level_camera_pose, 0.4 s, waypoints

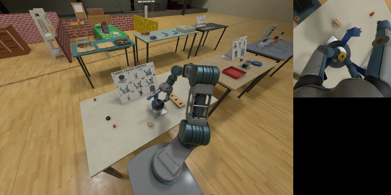R 97 586 526, -44 86 -26, -50 0 86, 21, tips 0 -20 157, 120 0 142, 0 19 157, -120 0 141. Base. Head -24 47. Camera 721, 0 73 69, 100 0 0
R524646381456586474450500586021t500500500i500500500m500500500r500500500 B500500500 E500500

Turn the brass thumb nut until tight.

R524646381451586487476501597006t500521489i489500508m500469480r511500508
